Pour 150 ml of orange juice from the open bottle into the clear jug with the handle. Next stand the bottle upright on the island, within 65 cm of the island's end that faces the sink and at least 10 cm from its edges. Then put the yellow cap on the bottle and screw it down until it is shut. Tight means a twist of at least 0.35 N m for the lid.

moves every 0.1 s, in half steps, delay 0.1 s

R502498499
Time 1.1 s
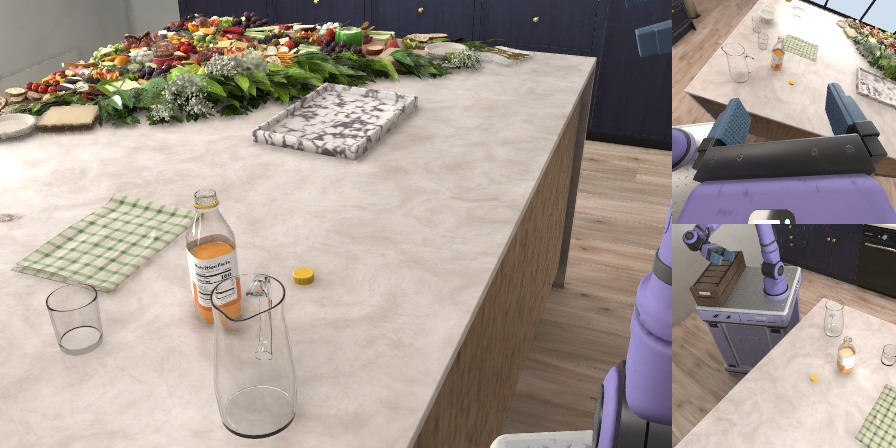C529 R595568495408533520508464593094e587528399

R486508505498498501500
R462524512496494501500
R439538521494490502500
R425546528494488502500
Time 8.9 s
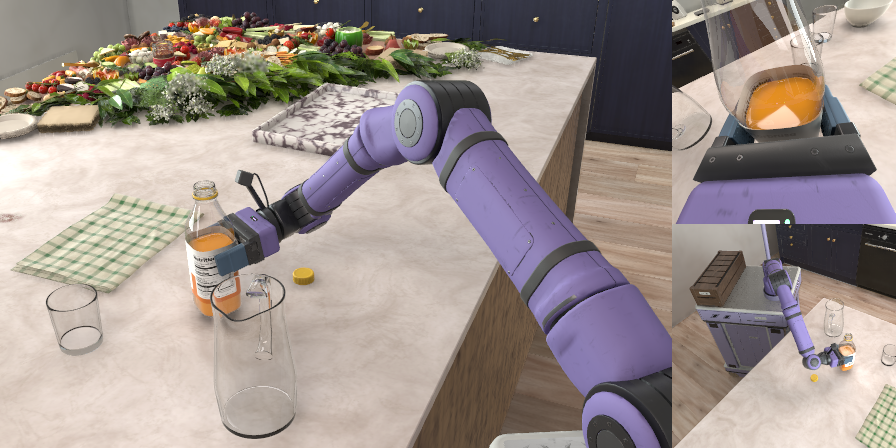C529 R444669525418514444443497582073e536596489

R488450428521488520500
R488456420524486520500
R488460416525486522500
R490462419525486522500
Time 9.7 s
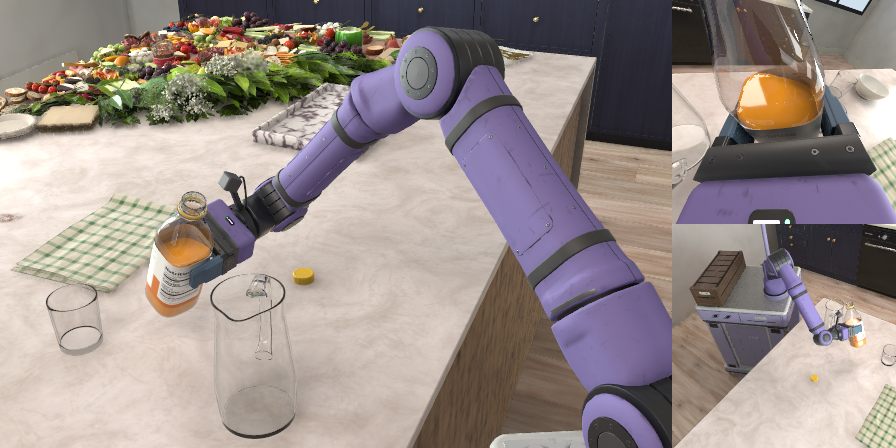C529 R439654492426512434437451561073e536577477

R505476472526496526500
R507480485526498526500
R511482492523498526500
R511482492523500526500
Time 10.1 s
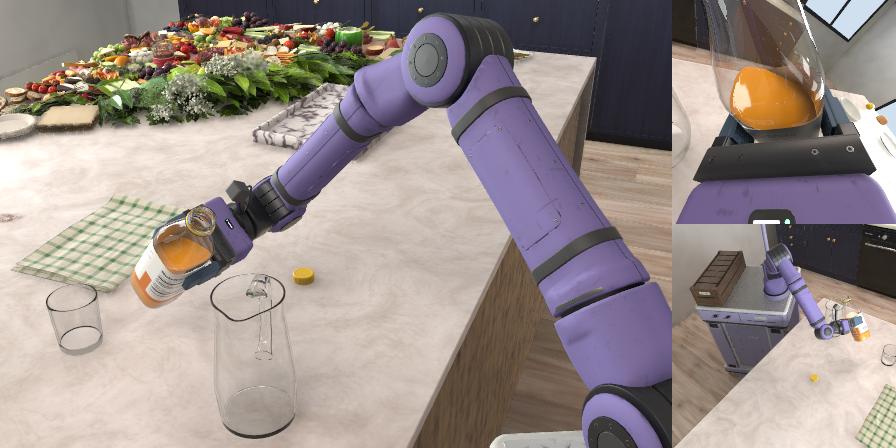C529 R440650489426510434448430549073e539574475

R510484490522500524500
R509486491518500519500
R507490495510500510500
hold
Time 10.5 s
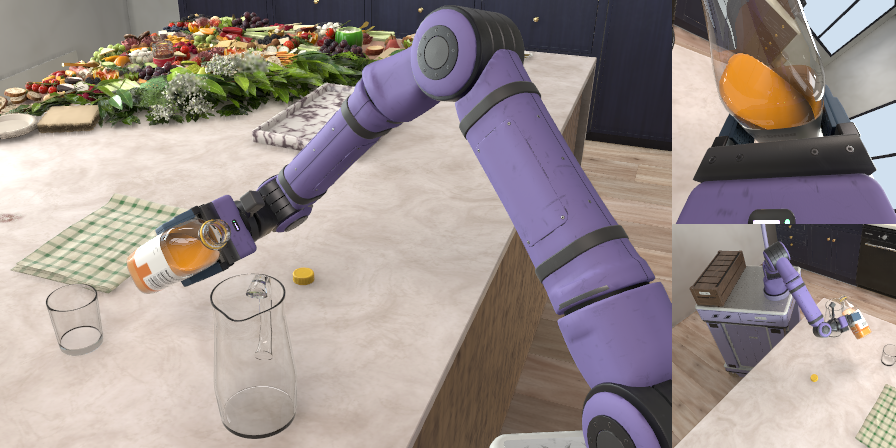C529 R441648487424508435458418539073e541572475

hold
hold
hold
hold
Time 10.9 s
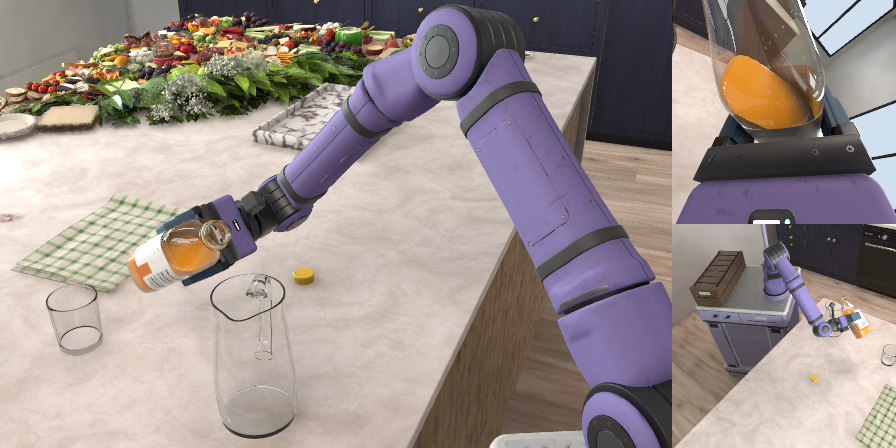C529 R441648487424508435457419540073e541572475

R507492495508500511500
R509488491517500520500
R509484491522500524500
R505482494524500524500
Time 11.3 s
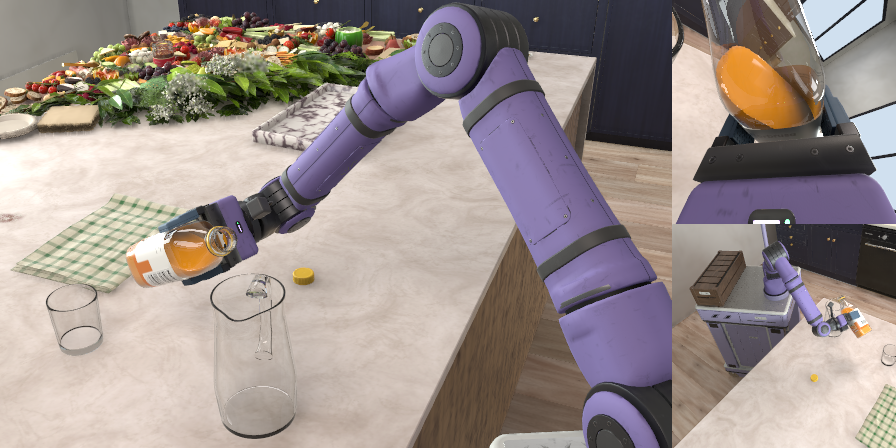C529 R442647486423506436467411531073e543571475

R504482499526500526500
R503480500524498527500
R500478500523498526500
R499476498520500522500
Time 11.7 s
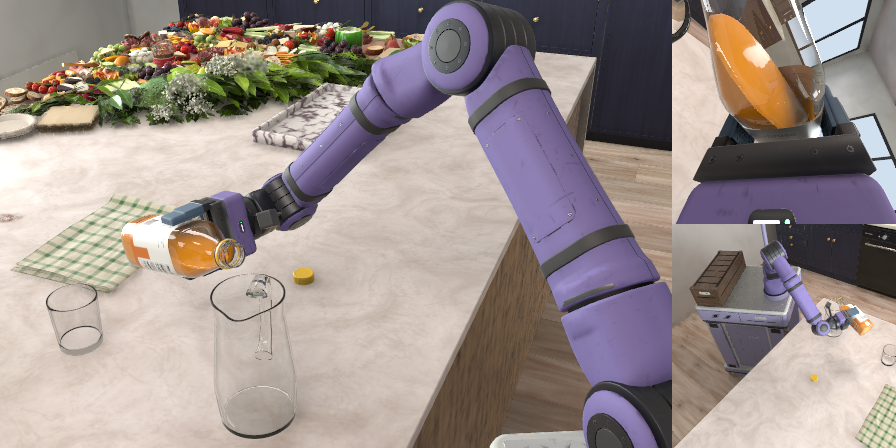C529 R442644487423503436485402514073e544571475

R502474499518500519500
R503478498513500515500
hold
R502494499502500503500
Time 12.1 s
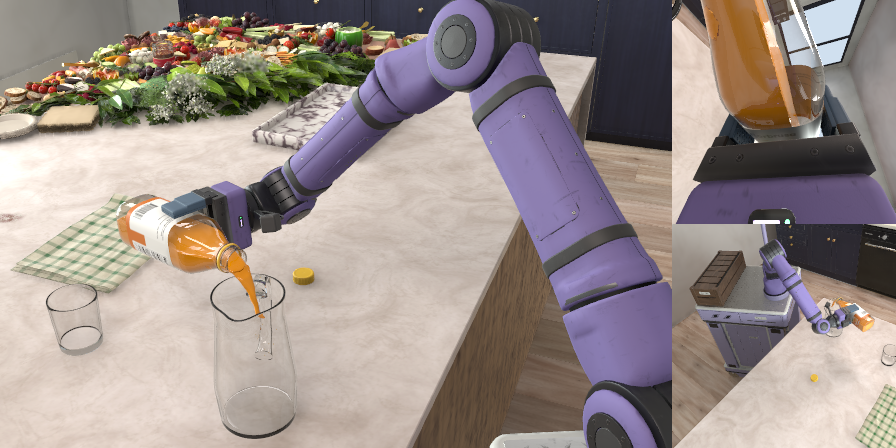C529 R442641487423501437495400505073e546570475

hold
R503494498
hold
hold
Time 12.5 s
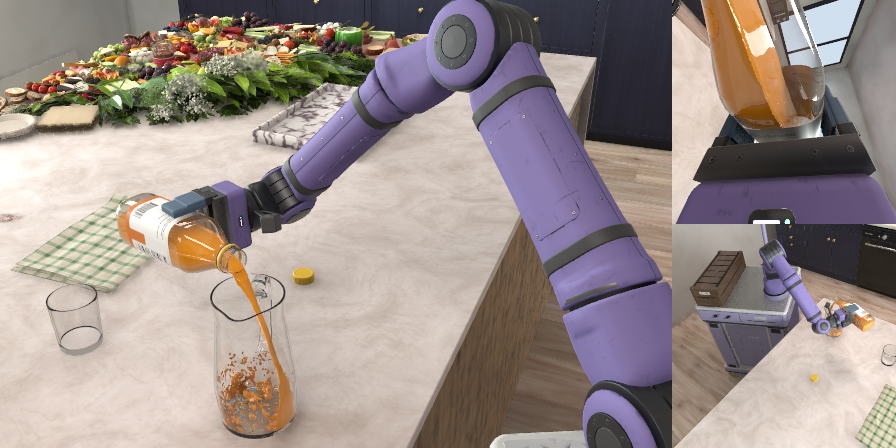C529 R442640487423501437495400504073e546570475

hold
hold
hold
hold
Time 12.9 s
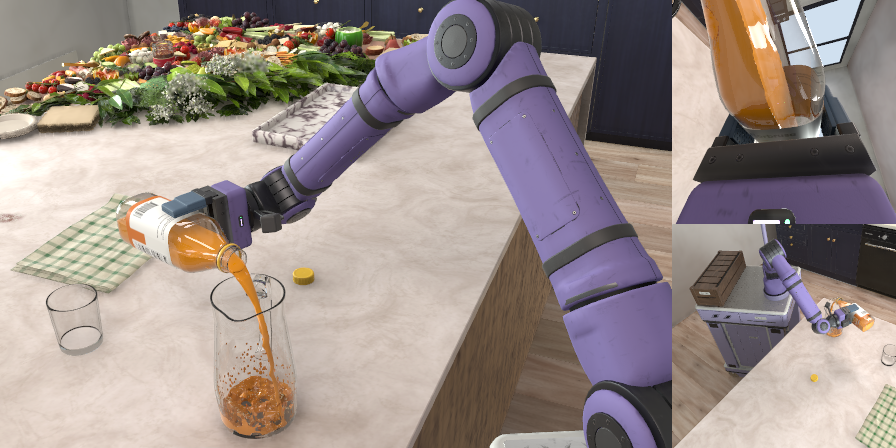C529 R442640487423501437495400504073e546570475

hold
hold
hold
hold
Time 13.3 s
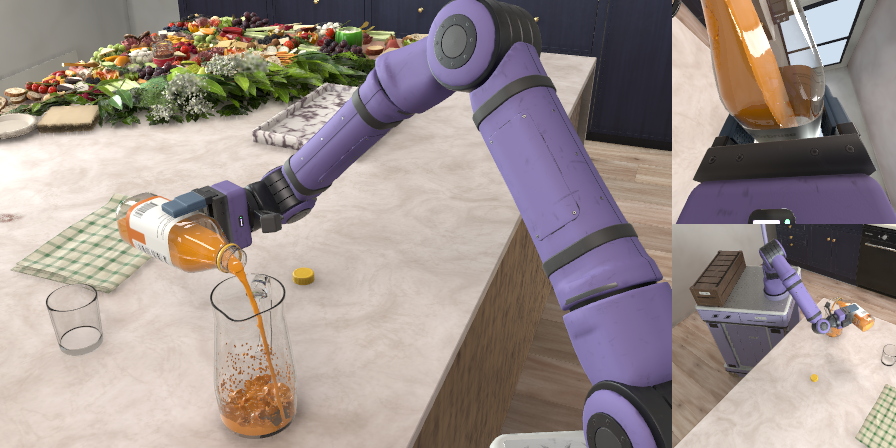C529 R442640487423501437495400504073e546570475

hold
hold
hold
hold
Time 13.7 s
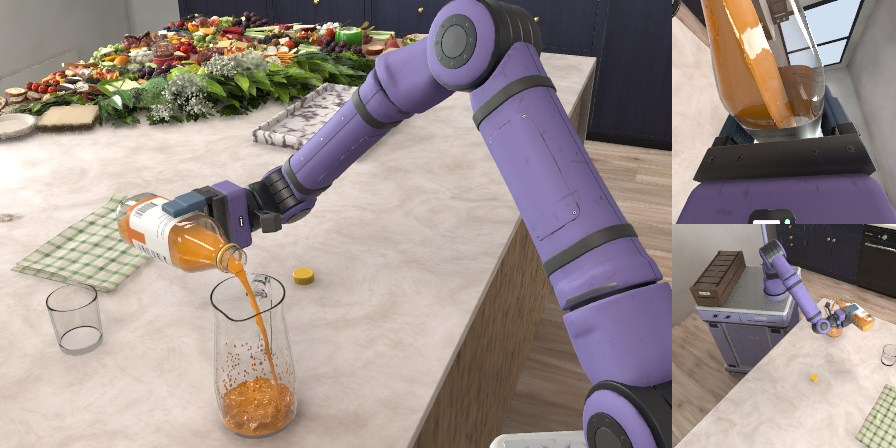C529 R442640487423501437495400504073e546570475

hold
hold
hold
hold
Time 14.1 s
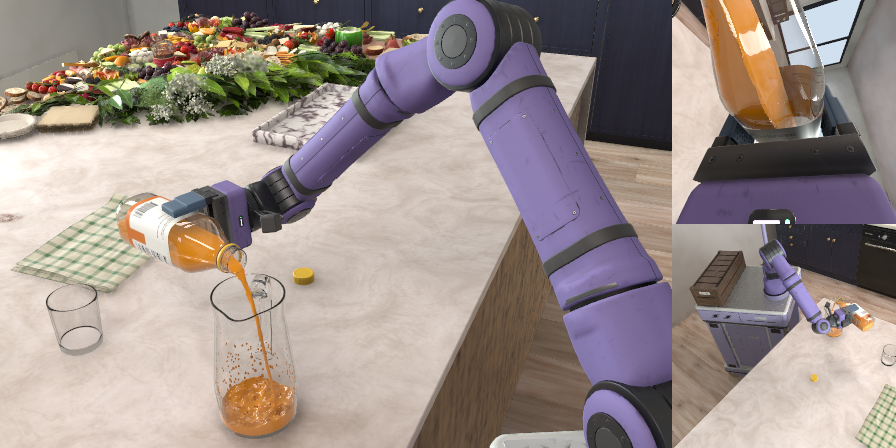C529 R442640487423501437495400504073e546570475

hold
hold
hold
hold
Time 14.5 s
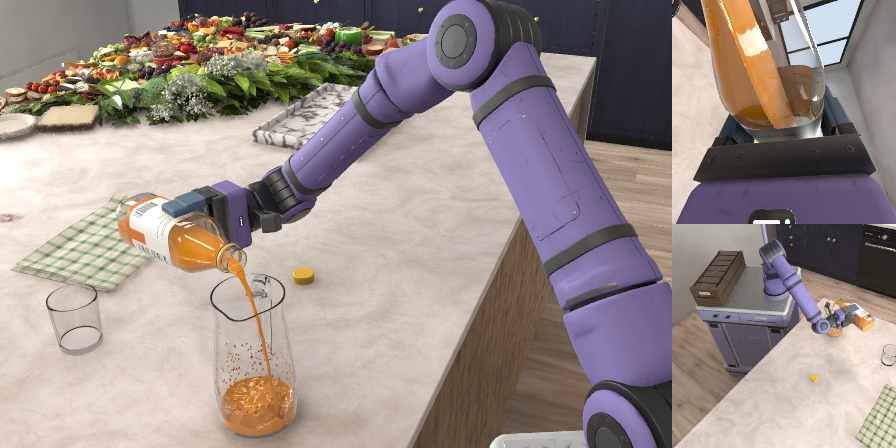C529 R442640487423501437495400504073e546570475

hold
hold
hold
hold
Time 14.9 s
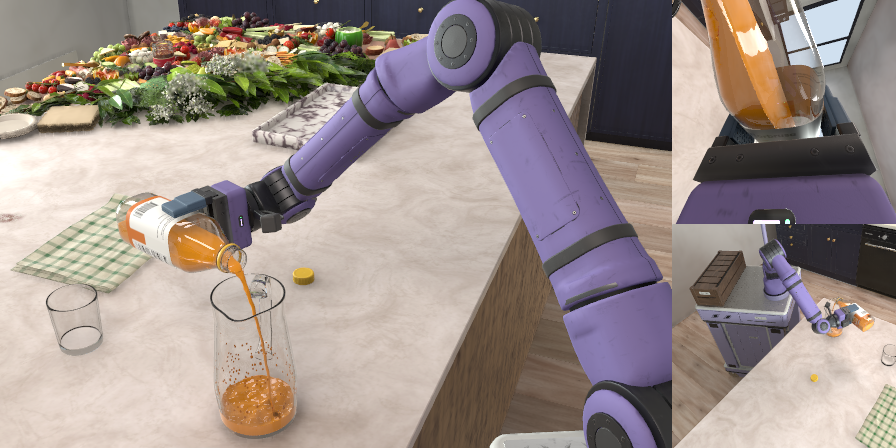C529 R442640487423501437495400504073e546570475

hold
hold
hold
hold
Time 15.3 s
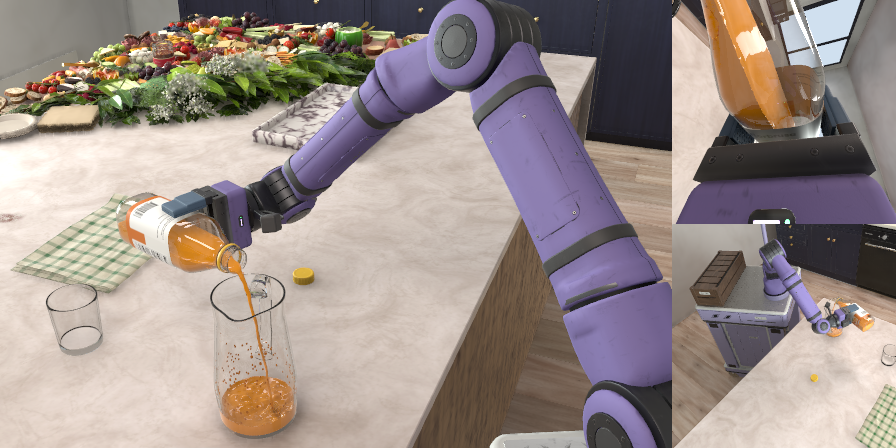C529 R442640487423501437495400504073e546570475

hold
hold
hold
hold
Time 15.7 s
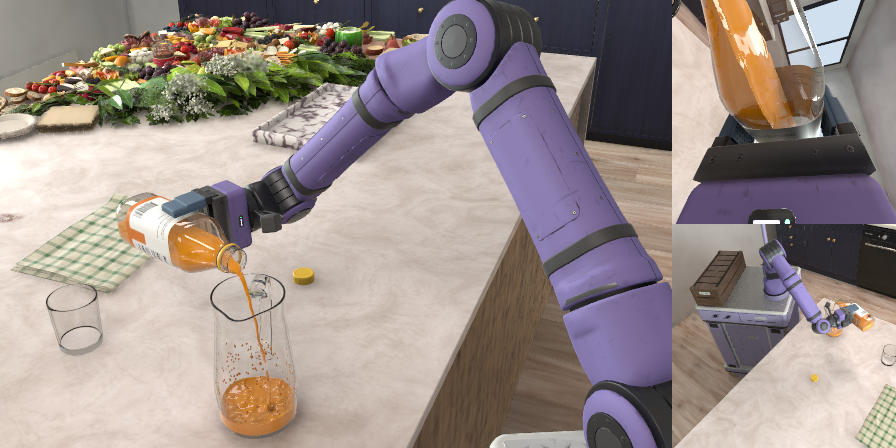C529 R442640487423501437495400504073e546570475

hold
hold
R502504496490500490500
R504514495481500479500
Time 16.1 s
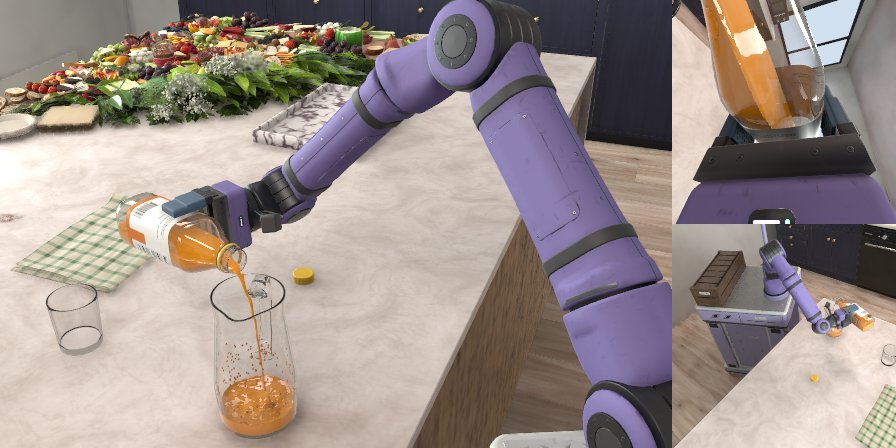C529 R442641487423501437492401507073e545570475

R504520495476500476500
R505518497476500476500
R503516498474500474500
R502512499476500476500
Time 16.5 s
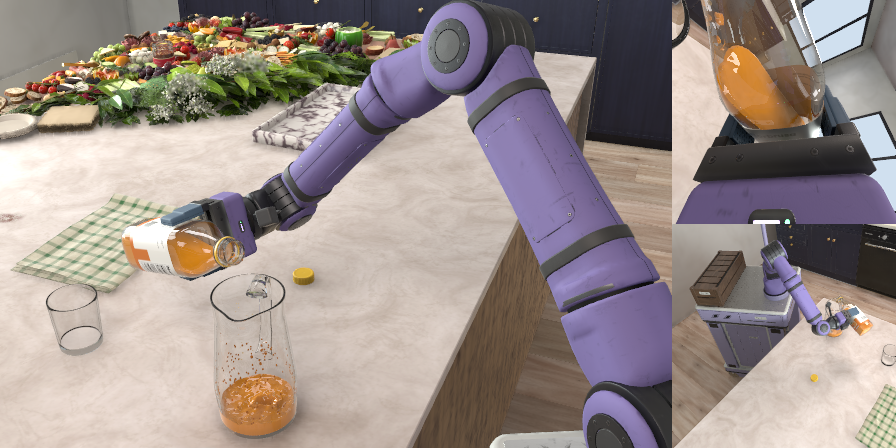C529 R442646486423505436473407526073e543571475

R498508501477500474500
R496506505477500474500
R493506507476502476500
R493508507476502476500
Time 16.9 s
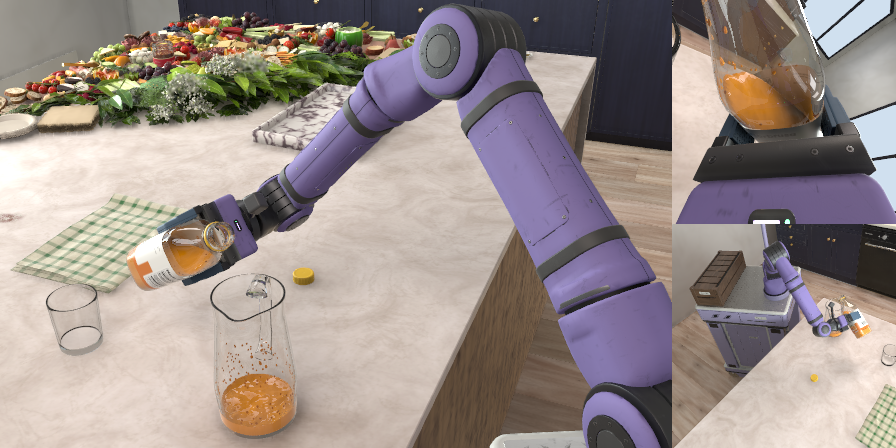C529 R441649488424508435456421542073e541573475

R493510507474500474500
R492510510476500476500
R495514518476502476500
R498518528476504476500
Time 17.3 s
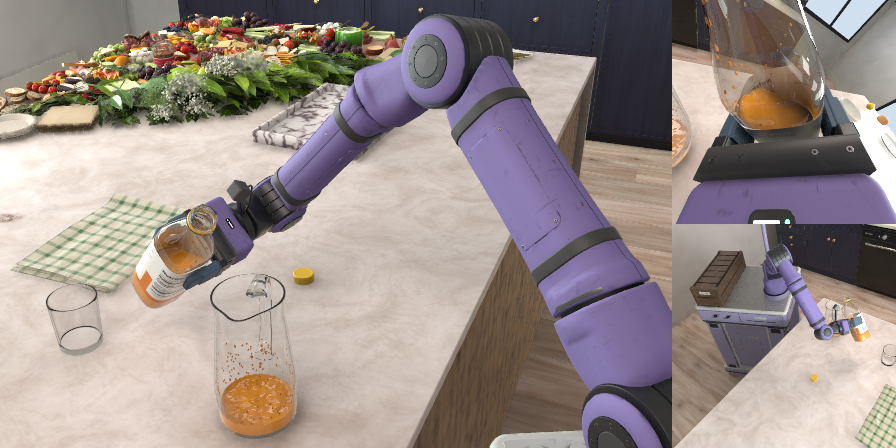C529 R439652491426511433441441556073e537576476

R500524539475508478500
R503526547475508478500
R505526553474508477500
R505526555474510477500
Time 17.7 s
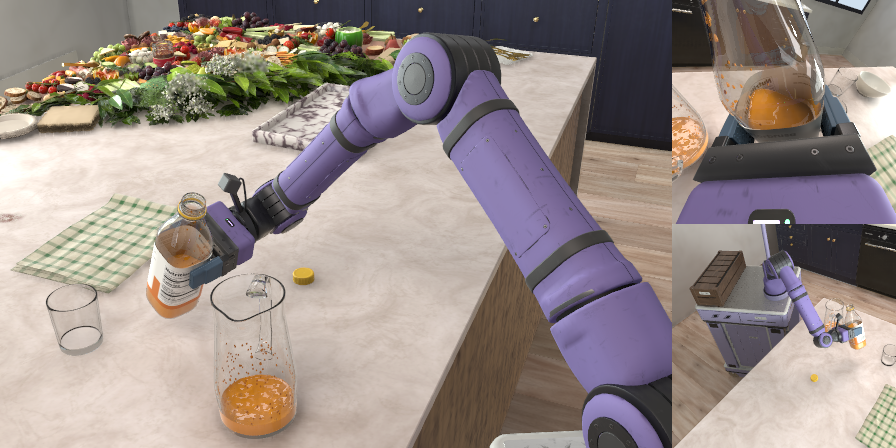C529 R439659501425512435436465568073e535583480

R503528554474510477500
R505528553475510478500
R503530549476510480500
R504534544477508482500
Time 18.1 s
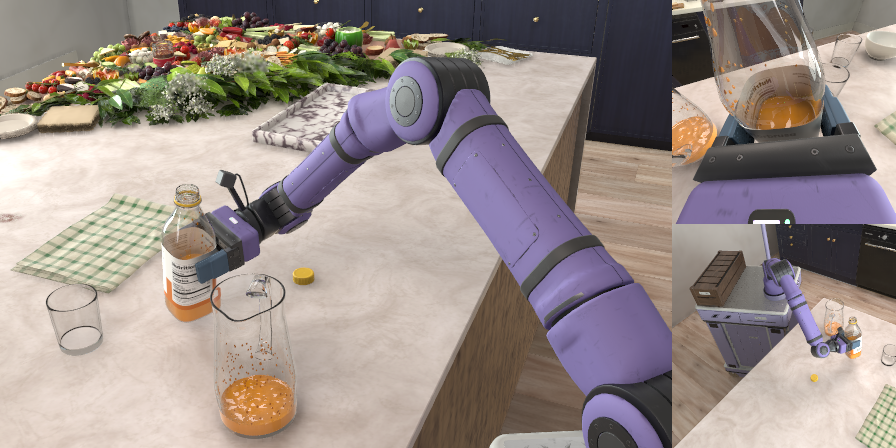C529 R439666513422513438437490577073e533592485

R502538528486506488500
R502536510494502495500
R501528502
R503520500
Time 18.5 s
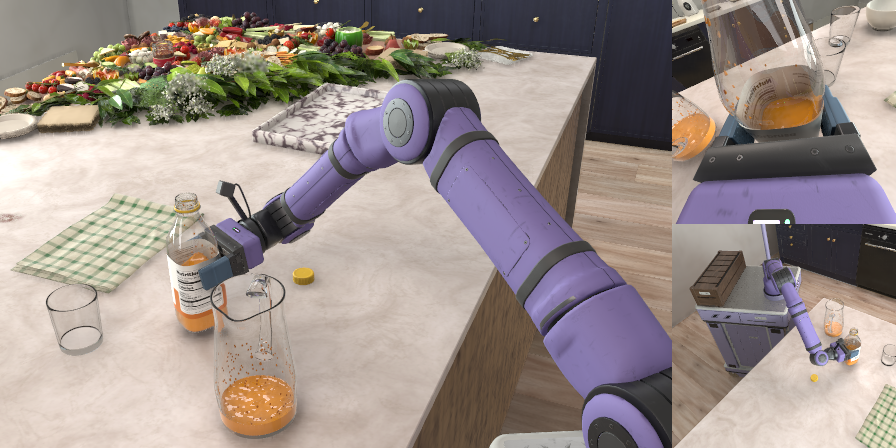C529 R439675517422514439438500579073e532599488

R503512498
R503506498
hold
hold
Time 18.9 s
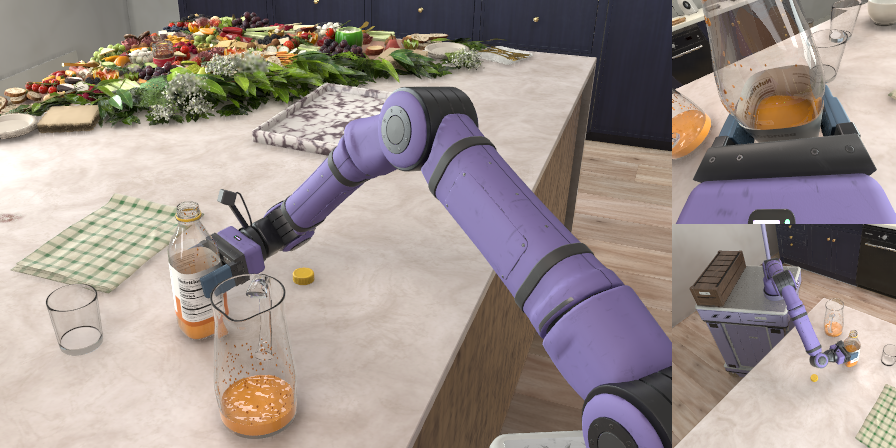C529 R439677517422513439438500579073e532601488

hold
hold
hold
hold
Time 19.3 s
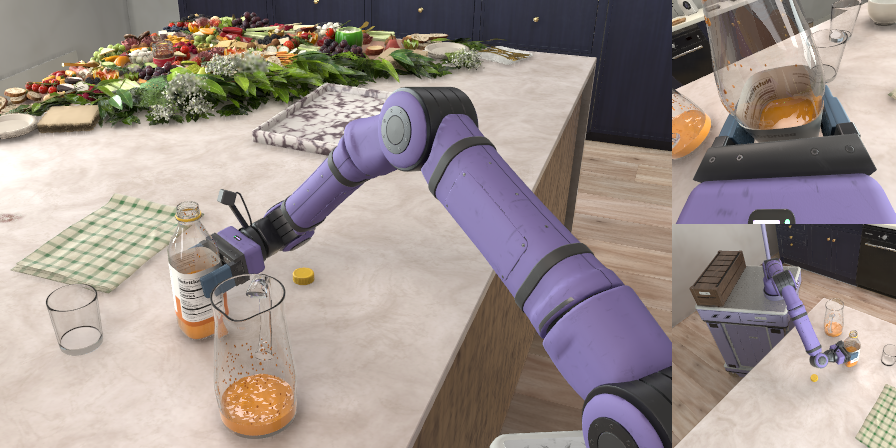C529 R439677517422513439438500579073e532601488

hold
hold
hold
hold
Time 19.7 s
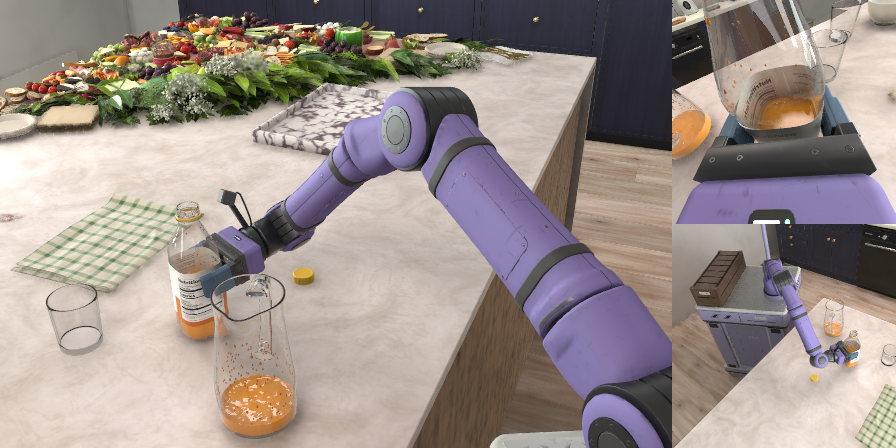C529 R439677517422513439438500579073e532601488

hold
hold
hold
hold
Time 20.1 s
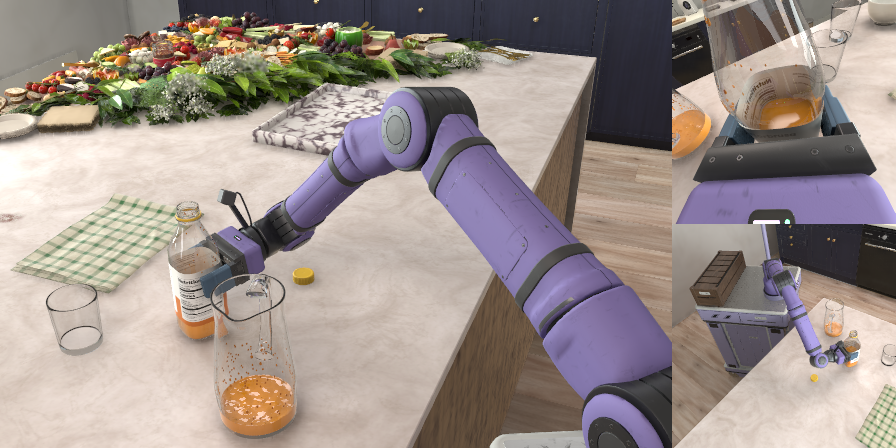C529 R439677517422513439438500579073e532601488

hold
hold
hold
hold
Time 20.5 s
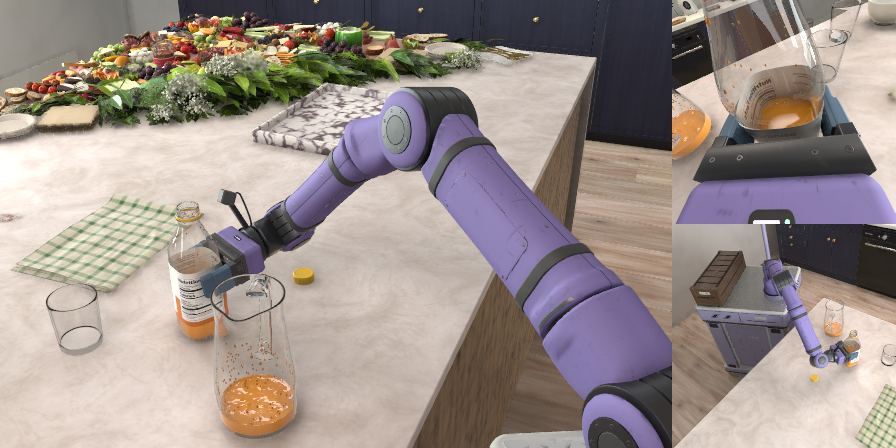C529 R439677517422513439438500579073e532601488

hold
hold
hold
hold
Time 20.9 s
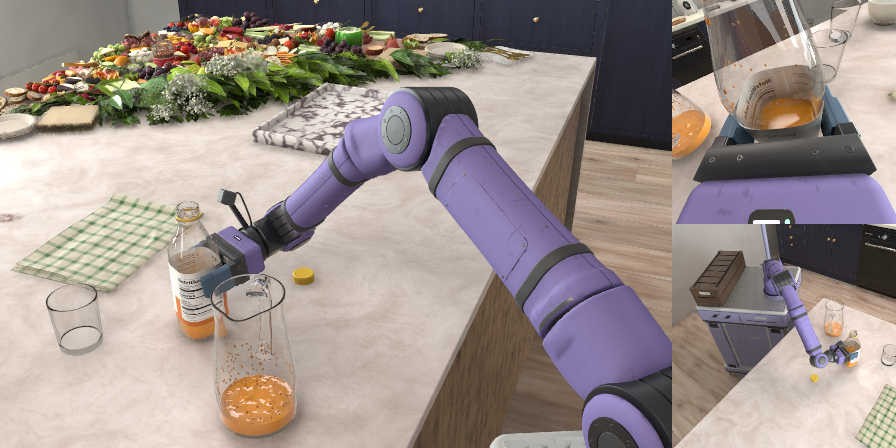C529 R439677517422513439438500579073e532601488

hold
hold
hold
hold
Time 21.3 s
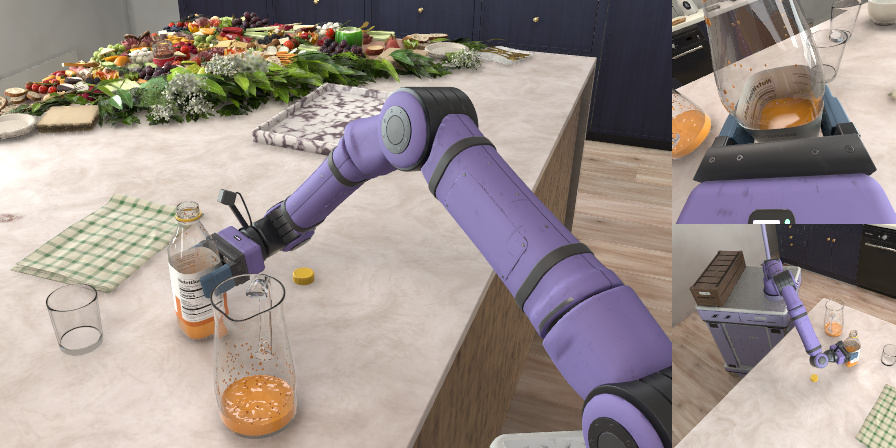C529 R439677517422513439438500579073e532601488

hold
hold
hold
hold
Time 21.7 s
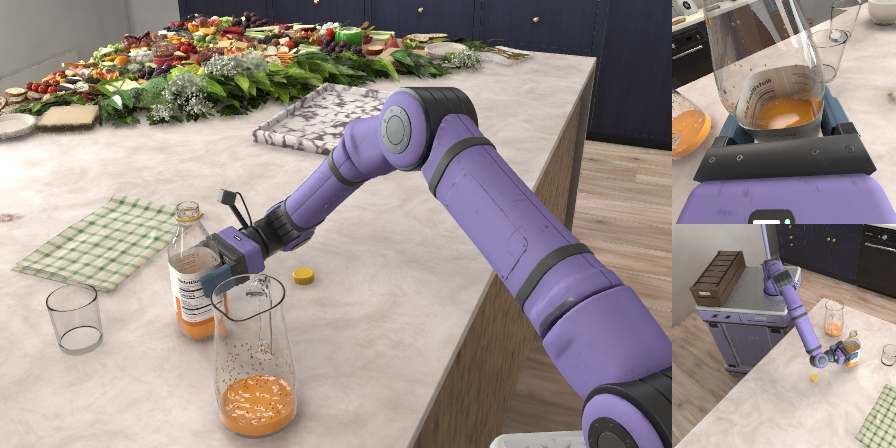C529 R439677517422513439438500579073e532601488

hold
hold
hold
hold
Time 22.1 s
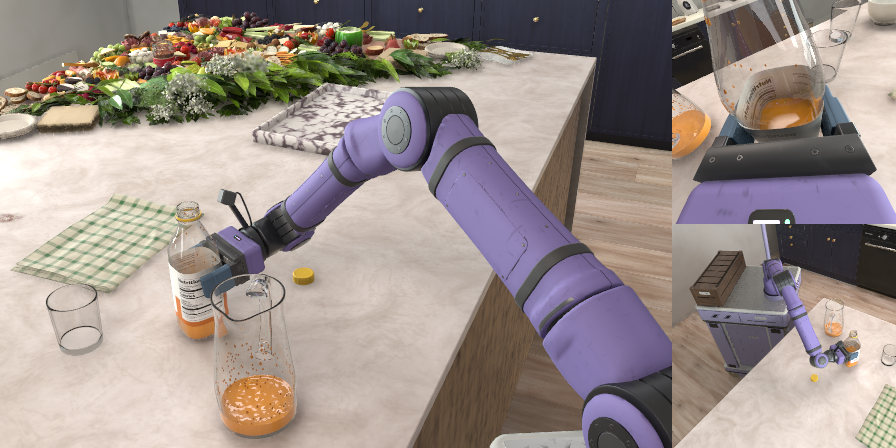C529 R439677517422513439438500579073e532601488

hold
hold
R502496499
hold
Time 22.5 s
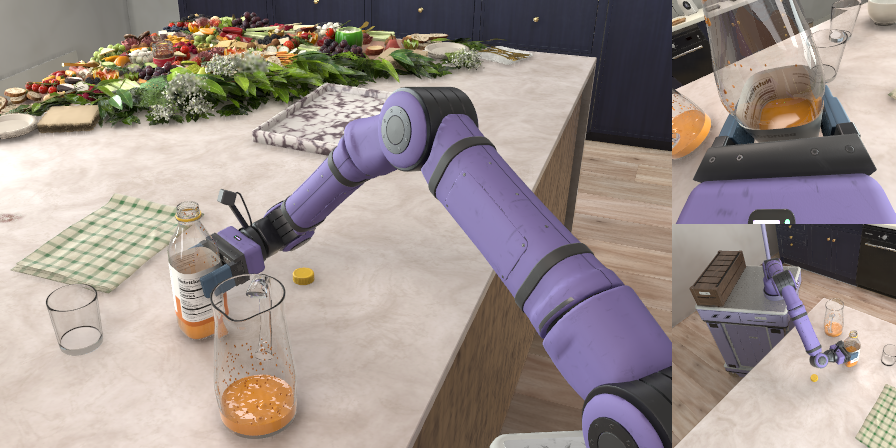C529 R439677517422513439438500579073e532601488

hold
hold
hold
hold
